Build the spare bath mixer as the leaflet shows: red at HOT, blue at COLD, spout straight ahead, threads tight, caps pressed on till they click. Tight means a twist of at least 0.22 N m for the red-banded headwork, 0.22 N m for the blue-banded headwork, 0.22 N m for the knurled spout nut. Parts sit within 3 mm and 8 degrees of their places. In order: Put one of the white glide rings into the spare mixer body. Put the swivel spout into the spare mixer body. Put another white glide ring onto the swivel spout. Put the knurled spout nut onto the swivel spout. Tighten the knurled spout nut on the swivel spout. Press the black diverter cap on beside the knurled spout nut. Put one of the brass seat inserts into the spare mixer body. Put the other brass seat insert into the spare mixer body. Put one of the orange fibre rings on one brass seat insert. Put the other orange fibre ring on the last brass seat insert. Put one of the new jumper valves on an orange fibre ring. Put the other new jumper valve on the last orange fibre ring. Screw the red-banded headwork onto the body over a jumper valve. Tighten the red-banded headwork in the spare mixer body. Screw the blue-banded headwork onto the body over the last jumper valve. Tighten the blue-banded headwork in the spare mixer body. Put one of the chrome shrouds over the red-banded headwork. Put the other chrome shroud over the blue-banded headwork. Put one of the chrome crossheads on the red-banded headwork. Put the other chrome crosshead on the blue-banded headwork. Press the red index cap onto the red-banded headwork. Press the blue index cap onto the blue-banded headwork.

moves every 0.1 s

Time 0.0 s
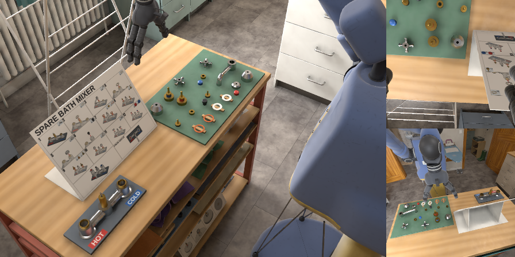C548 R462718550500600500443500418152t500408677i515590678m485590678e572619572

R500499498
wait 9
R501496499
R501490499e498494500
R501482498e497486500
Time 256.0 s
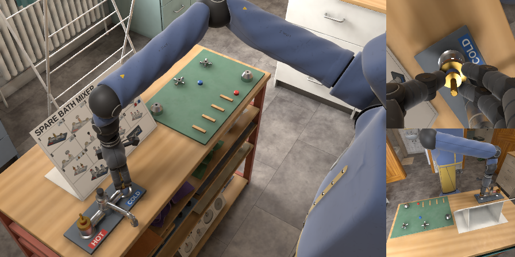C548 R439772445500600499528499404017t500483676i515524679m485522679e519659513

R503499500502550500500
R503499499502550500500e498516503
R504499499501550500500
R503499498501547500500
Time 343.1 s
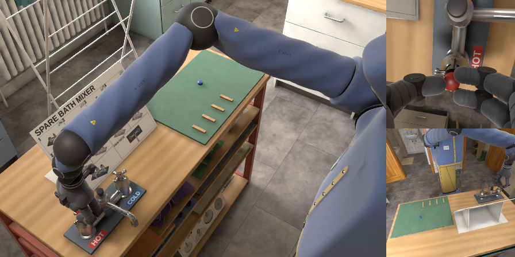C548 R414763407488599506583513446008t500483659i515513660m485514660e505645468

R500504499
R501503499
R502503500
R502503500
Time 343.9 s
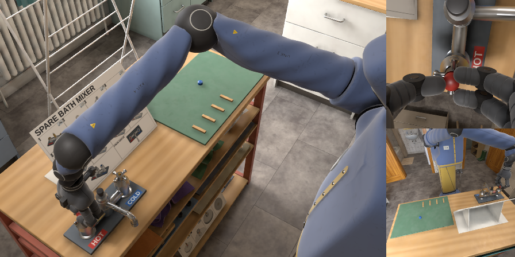C548 R414766407488599506583514446009t500482659i515513659m485514659e505647468

R500499499500500500500t500505497i500497499m500497499
R501499500
hold
hold
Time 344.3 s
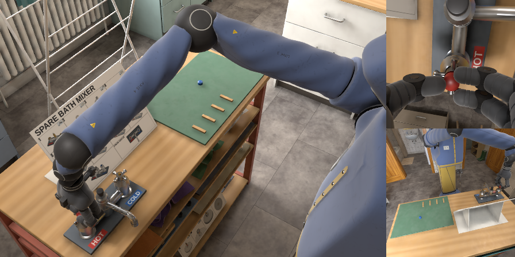C548 R414766407488599506583513446009t500483659i515513659m485514659e505647469

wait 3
Rt500502499i500499500m500498500
R501499500t500499500i500501500m500501500
Rt500498500i500502500m500502500
R501498500t500497500i500503500m500503500
Rt500495500i500504500m500504500
Rt500493500i500509500m500508500
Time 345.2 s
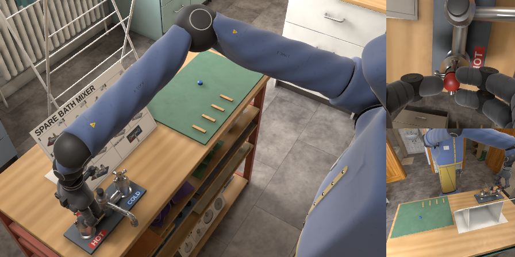C548 R414766407488599506583513446014t500479659i515516659m485517659e505646469

hold
R501496499t500497500m500505501
R503487502
R506477508i500501501
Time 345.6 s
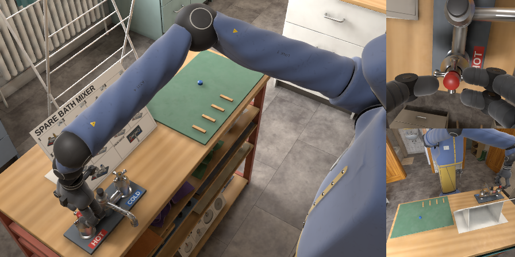C548 R414764408488599506583513446027t500474659i515523660m485524660e505645469

R514474525
R522478542499500499500
R529486556e522486555
R531492560499500498500e525489556
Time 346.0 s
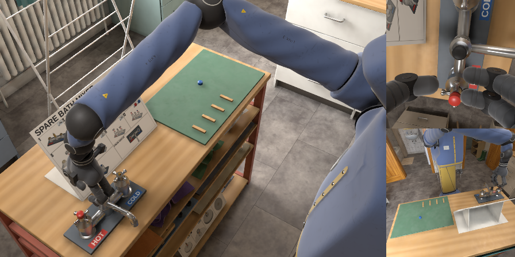C548 R422755423488599505583513446027t500474659i515524660m485524660e513638486

R532496561e527493556
R532500560499500498500e527498554
R532502560500500497500e529499552
R532503560500500497500e530501549
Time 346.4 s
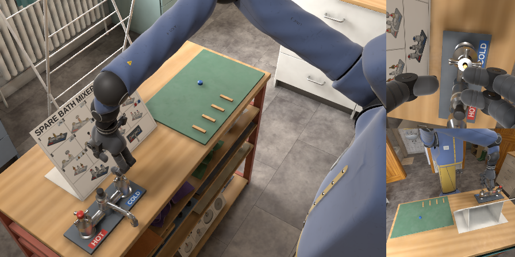C548 R436755449490599504583511446027t500474659i515524660m485524660e526635509

R532504559e532502548
R532505560499500498500e534502546
R531505559499500498500
R531506559500500498500
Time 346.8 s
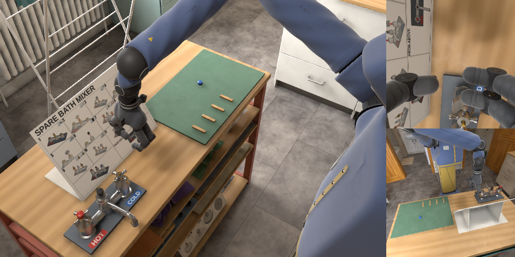C548 R449758474492600503584509446027t500474659i515524660m485524660e541635530

R531507558500500498500e535505538
R531508558500500498500e536506536
R531508558500500498500e537507534
R531508559500501498500e538508532
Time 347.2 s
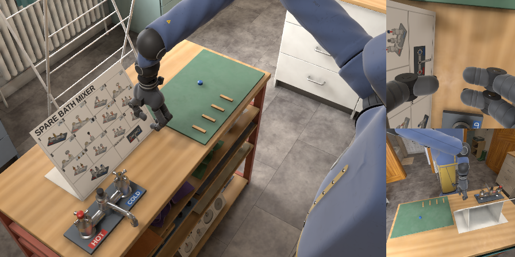C548 R463761500494600502584507446027t500474659i515524660m485524660e558637545

R531508559500501498500e538508530
R531509559500500498500e538508528
R531509558e537510526
R530510558500500499500e537511524
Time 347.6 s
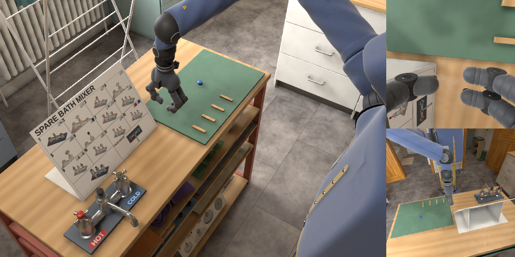C548 R476766525496600502584504446027t500474659i515524660m485524660e575639557

R531511558500500498500
R531511558500500498500e538525526
R530512558e535528524
R531514559500501499500e533522519
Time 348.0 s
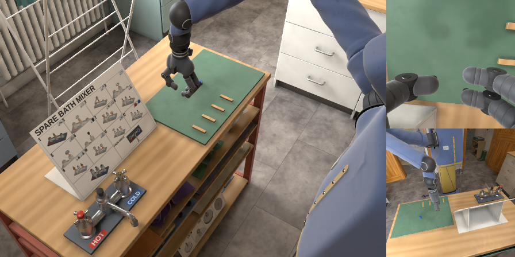C548 R489771550498600500584502446027t500474659i515524660m485524660e592647568

R530514557500500498500e529515514
R530515556e525514512
R528518553e523520512
R525520548e522529513
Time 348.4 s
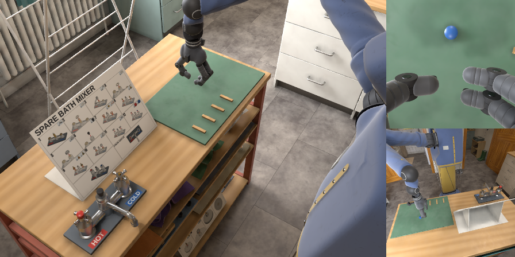C548 R502778574500600500584500446027t500474659i515524660m485524660e605653573

R519520534
R512517520
R505509507501501499500
hold
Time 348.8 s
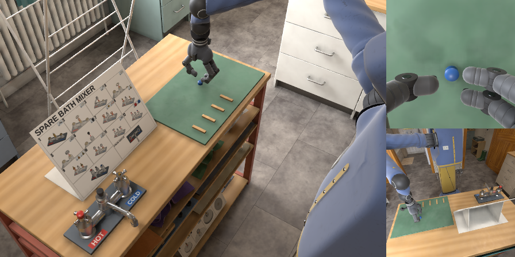C548 R508786585500600500584500445027t500474659i515524660m485524660e609660576

hold
hold
hold
hold
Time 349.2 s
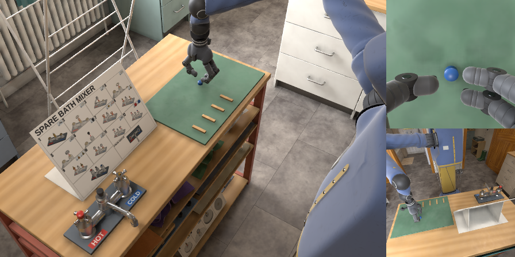C548 R508786585500600500584500445027t500474659i515524660m485524660e609660576

R499498498
hold
hold
hold
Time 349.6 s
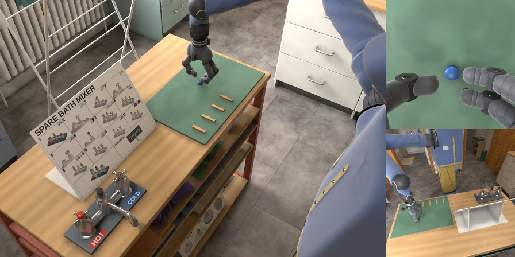C548 R507786584500600500584500445027t500474659i515524660m485524660e609660576

R501505499t500501500i500499500
R501513499t500502500m500499500
R501516499
R500513499
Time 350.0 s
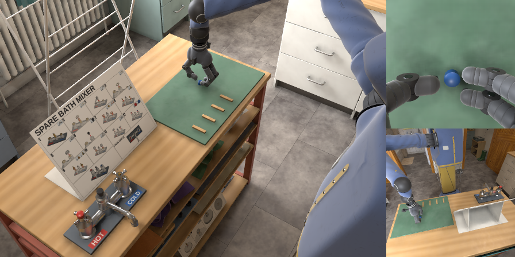C548 R507791585501600500584499445025t500476659i515523660m485523660e608663576

R501507498
hold
hold
hold
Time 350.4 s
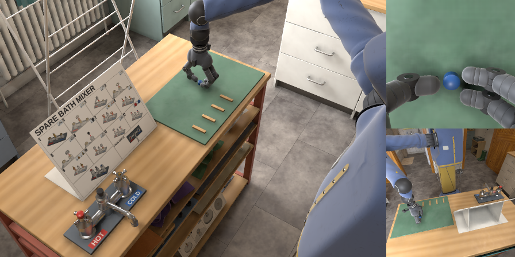C548 R508793584500600500584500445025t500476659i515523660m485523660e607664576

R500498499t500504500i500495500m500496500
Rm500495500
R500498500t500504500i500495500m500495500
Rt500503500i500495500m500495500
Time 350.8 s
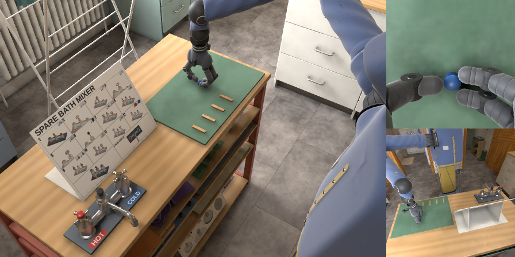C548 R507793585500600500584500445015t500480659i515518660m485518660e607664576

Rt500503500i500495500m500495500
R501498498t500503500i500495500m500495500
Rt500504500i500495500m500495500
Rt500499500i500500499m500495500
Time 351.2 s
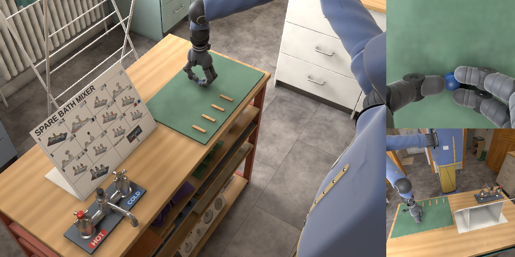C548 R507792585500600500584500445009t500482660i515514661m485514661e608664576

Rt500501499i500498499m500499499
Rt500503497i500497498m500498498
hold
Rt500504498i500497499m500497498
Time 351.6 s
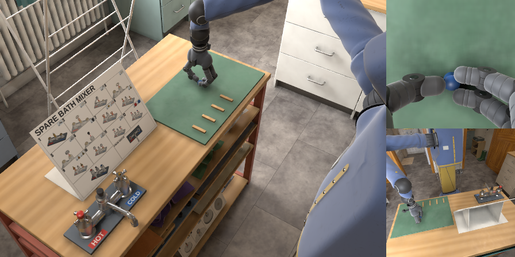C548 R507792585500600500584500445009t500482658i515513660m485514660e608664576

hold
hold
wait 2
R500496498
R499487496
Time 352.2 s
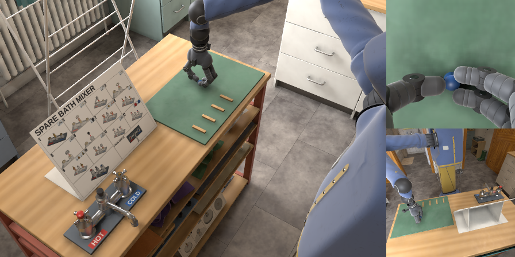C548 R507792584500600500584500445009t500482658i515513660m485514660e608664576

R496476491
R489469474e494487496
R481469456e484485493
R475472445e474485490
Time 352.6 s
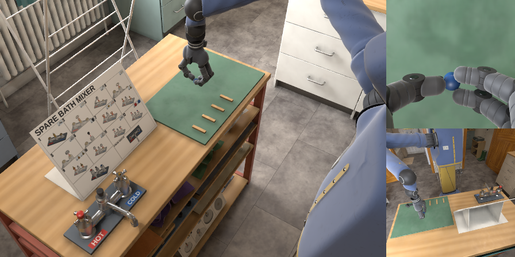C548 R501780572500600500584500445009t500482658i515513660m485514660e605658574

R472476441t500503499e470488489
R471479440e466489487
R472481440e465490486
R472482439e464492485
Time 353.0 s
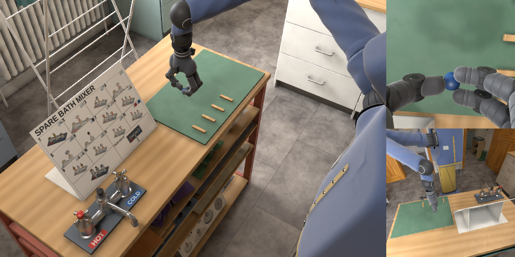C548 R489772548500600501583500445009t500482659i515513660m485513660e592652569

R472482438e463492483
R472483438e462493481
R472485438e461493479
R472486438e459494476
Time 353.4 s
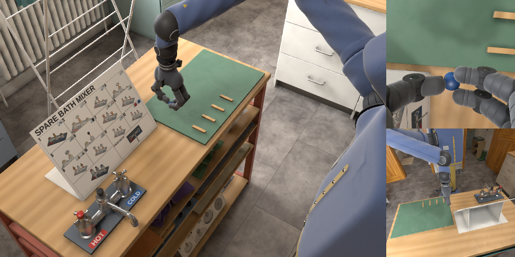C548 R477766522500600501583500445009t500482659i515513660m485513660e575648561

R471486438e459494474
R471486438e458489469
R471487437e458480463
R472488437e460483462
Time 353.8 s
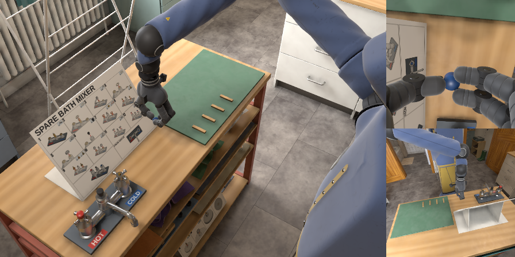C548 R464761496501600500584500445008t500482659i515513660m485513660e557641547

R472488437e461492463
R472490439e462499464
R471491438e461500461
R471494437e461502458
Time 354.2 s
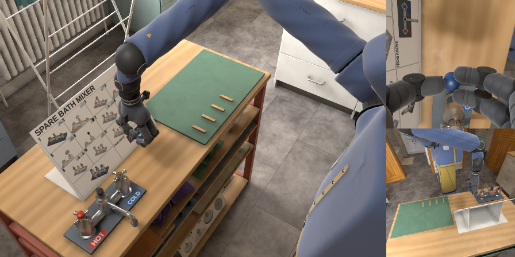C548 R452757471501600500584499445008t500482659i515513660m485513660e540638530

R471495437t500504498i500496498m500496498e463504457
R473499440e465507457
R476504445t500505498i500495498m500495497e468511460
R483511462e477513472
